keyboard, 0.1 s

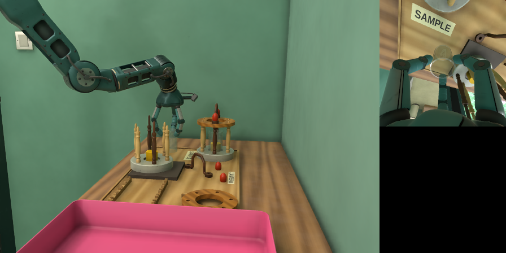R -69 274 1216, 0 100 0, -28 0 -96, 48, tips 0 -32 152, 28 16 152, -29 17 152. Base. Camera 387, 0 21 98, 100 -1 0

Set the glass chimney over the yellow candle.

> r22 s4 x15
